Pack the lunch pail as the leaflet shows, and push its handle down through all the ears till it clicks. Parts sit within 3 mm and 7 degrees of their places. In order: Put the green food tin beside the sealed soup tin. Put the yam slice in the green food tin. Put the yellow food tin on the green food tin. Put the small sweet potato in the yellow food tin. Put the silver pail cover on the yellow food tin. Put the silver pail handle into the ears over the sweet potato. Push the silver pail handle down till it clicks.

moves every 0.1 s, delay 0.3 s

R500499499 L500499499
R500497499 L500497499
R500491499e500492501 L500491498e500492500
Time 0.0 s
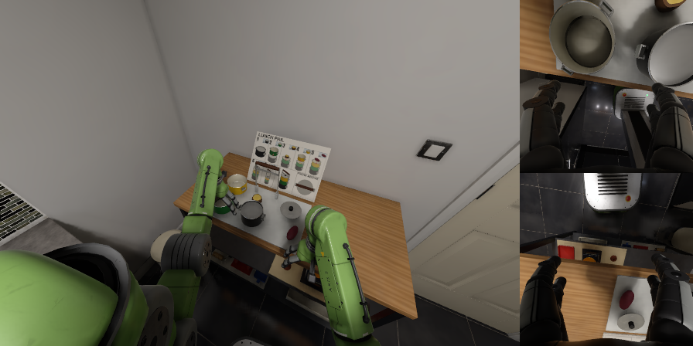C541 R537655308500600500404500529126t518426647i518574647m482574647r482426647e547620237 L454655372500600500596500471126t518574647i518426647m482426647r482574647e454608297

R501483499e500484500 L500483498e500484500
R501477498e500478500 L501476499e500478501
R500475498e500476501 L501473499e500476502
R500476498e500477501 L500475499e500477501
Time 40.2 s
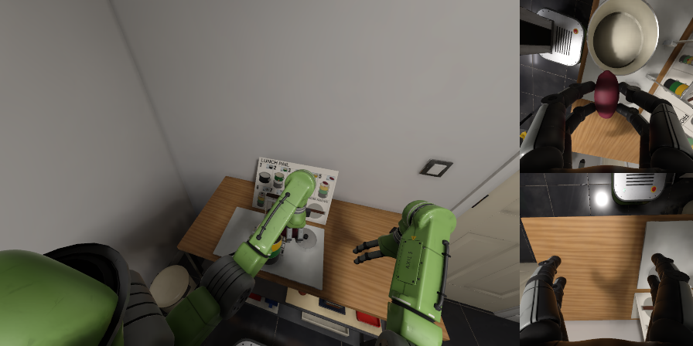C541 R599654311500600500404500529126t518426647i518574647m482574647r482426647e561613247 L522649338501600500508500600030t518523647i518477647m482477646r482522646e476615282

L479520505500509501500e491507496
L490524502e495509495
L497522500e497509496
L499513499e499506497
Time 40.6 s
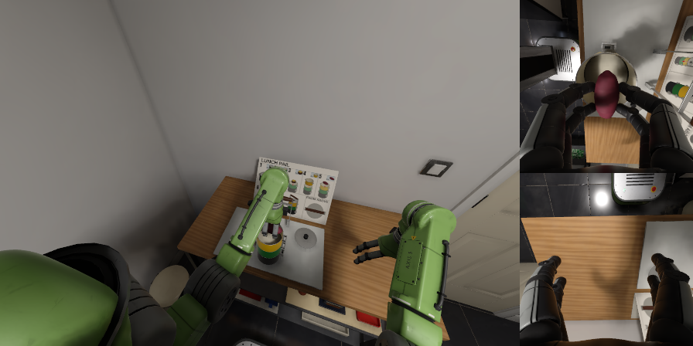C541 R599654311500600500404500529126t518426647i518574647m482574647r482426647e562613248 L508654342501600499529500596030t518523647i518477647m482477646r482522646e470616280

L500503499e500502499
Le501501500
hold
hold
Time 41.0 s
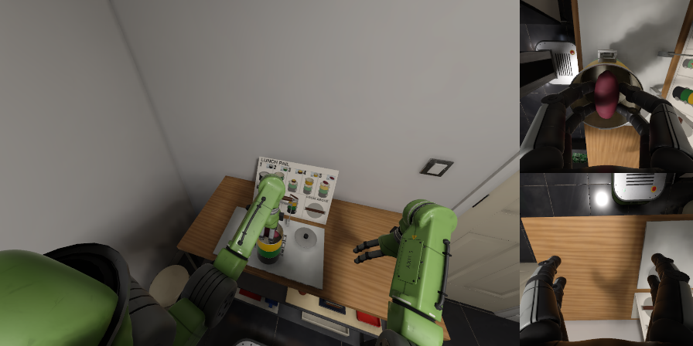C541 R599653311500600500404500529126t518426647i518574647m482574647r482426647e561613248 L507659343500600499530500596030t518523647i518477647m482477646r482522646e468618279

Lt500496499i500505498m500504499r500496499
Lt500499500i500502500m500501500r500499500
Lt500501500i500499500m500499500r500501500
Lt500501500i500499500m500499500r500501500
Lt500502500i500498500m500498500r500502500
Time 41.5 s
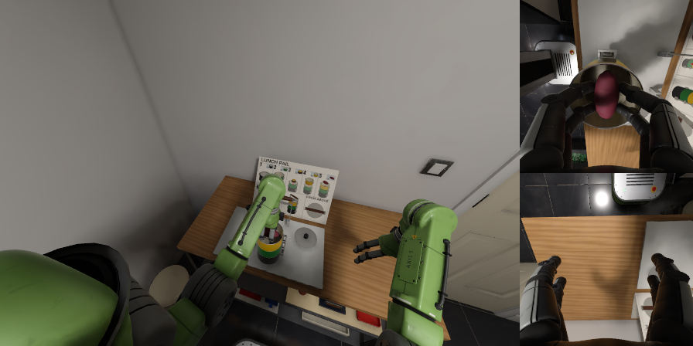C541 R599653311500600500404500529126t518426647i518574647m482574647r482426647e561613248 L507659343500600500529500596031t518523647i518476647m482477646r482523646e469618279

Lt500502500i500498500m500498500r500502500
Lt500504500i500495500m500496500r500504500
Li500496500m500496500r500504500
hold
hold
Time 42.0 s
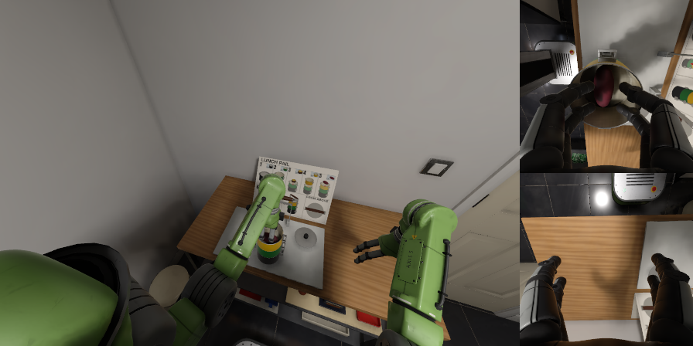C541 R599653311500600500404500529126t518426647i518574647m482574647r482426647e561613248 L507659343500600500529500596036t518526647i518474647m482475647r482525647e469618279

hold
hold
hold
hold
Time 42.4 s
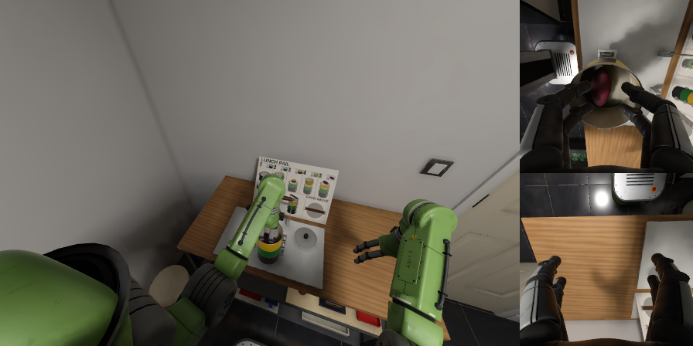C541 R599653311500600500404500529126t518426647i518574647m482574647r482426647e561613248 L507659343500600500529500596042t518529647i518471647m482471647r482529647e469618279

L499499499t500494500i500506500m500505500r500495500
L499498499500499500500
L499498499500492500500t500494500i500506500m500505500r500495500
L499498499500484500500t500494500i500506500m500505500r500495500
L500499499500475500500t500494500i500506500m500505500r500495500
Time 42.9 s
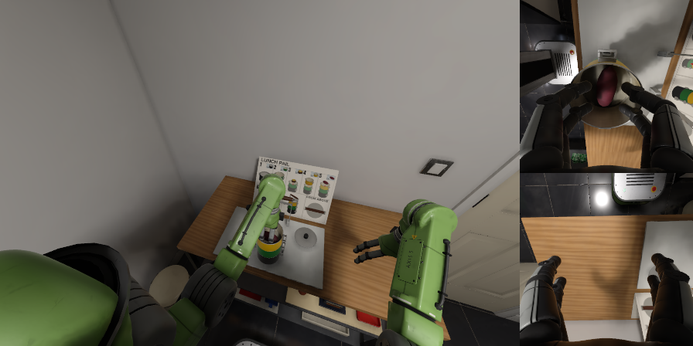C541 R599653311500600500404500529126t518426647i518574647m482574647r482426647e561613248 L507659343500600500529500596040t518528647i518471647m482472647r482528647e469618279

L500500499500468500500t500494500i500506500m500505500r500495500
L499500499500463500500t500494500i500506500m500505500r500495500
L499499499500460500500t500494500i500506500m500505500r500495500
L499499499500459500500t500494500i500506500m500505500r500495500
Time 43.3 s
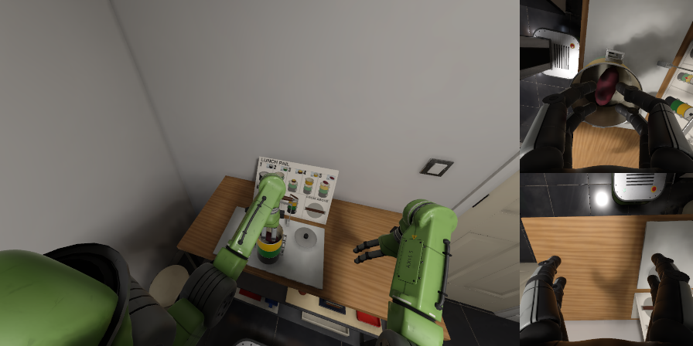C541 R599653311500600500404500529126t518426647i518574647m482574647r482426647e561613248 L507658343500600500507500600024t518519647i518479647m482478647r482522647e468616279

L499500499500459500500t500494500i500506500m500505500r500495500
L499500499500461500500t500494500i500506500m500505500r500495500
L499499499500465500500t500494500i500506500m500505500r500495500
L499499499500472500500i500506500m500505500r500495500
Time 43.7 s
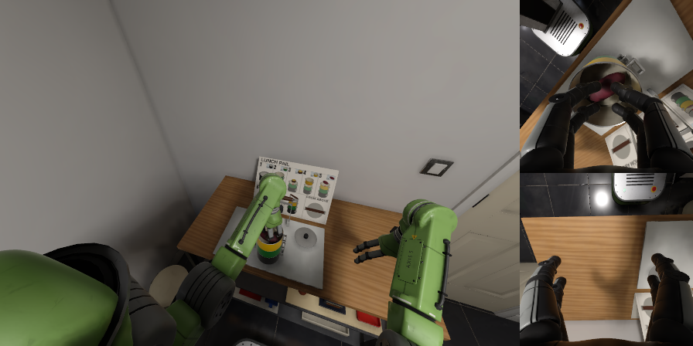C541 R599653311500600500404500529126t518426647i518574647m482574647r482426647e561613248 L507658343500600500450500587010t518512647i518486647m482484647r482516647e468613278

L499500498500479500500i500505500m500505500r500495500
L498505496500489500500t500498499i500504499m500505500r500495500
L497509495m500503500r500497500
L498510496t500494497i500509496m500505497r500495497
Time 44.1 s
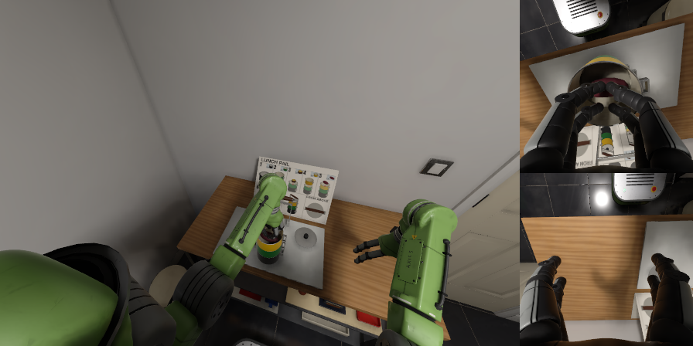C541 R599653311500600500404500529126t518426647i518574647m482574647r482426647e561613248 L507658343500600500413500550000t518506647i518492648m482489647r482510647e468609278

L499510498m500504498
L499506499500499500500m500504498r500496498
L499504499500498500500t500495498
L499504500500497500500
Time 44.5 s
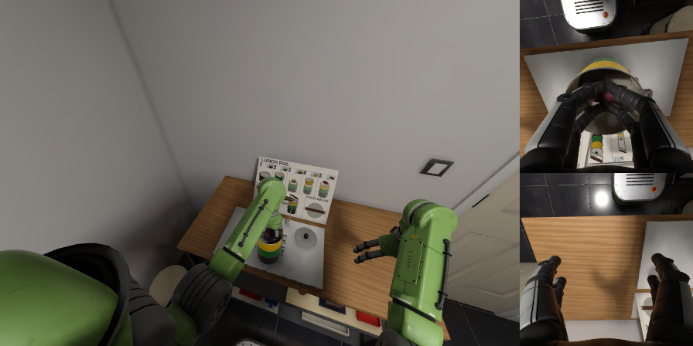C541 R599653311500600500404500529126t518426647i518574647m482574647r482426647e561613248 L506662341500600500409500541000t518506647i518493648m482493647r482507647e467611276

L499504501499497500500
L500504500499498500500t500496498i500507497m500503499
L500503500499498501500
L499503500500497501500t500494497i500509496m500505498r500495498
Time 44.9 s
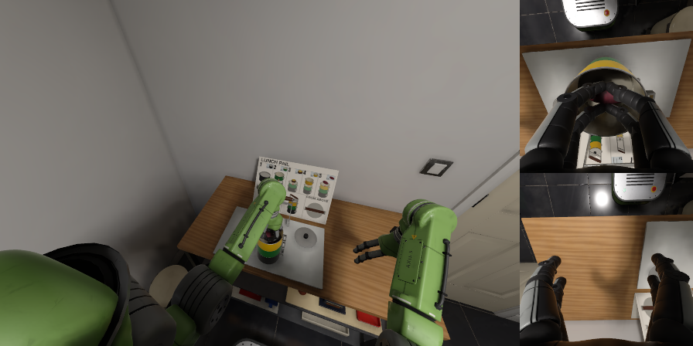C541 R599653311500600500404500529126t518426647i518574647m482574647r482426647e561613248 L507662342500600501408500539000t518505647i518493647m482493646r482506645e467612276

L500503500500497500500t500491495i500514493m500510495r500491495
L500503500499498500500t500489495i500516493m500512495r500489495
L500503501499498500500
L500502501500497500500m500512495
